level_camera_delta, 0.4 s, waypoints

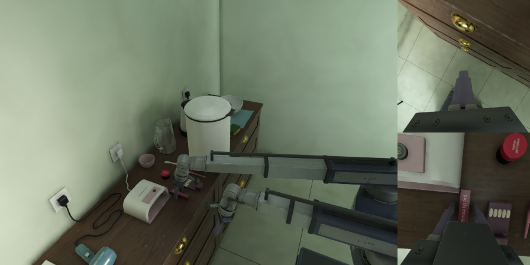R -161 1002 911, -21 97 11, 45 0 89, 43. L 24 1000 682, -27 96 -3, -12 0 99, 0. Camera 1020, -3 57 82, 100 5 0

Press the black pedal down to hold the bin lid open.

R500500499500500500497 L500500500500500500500
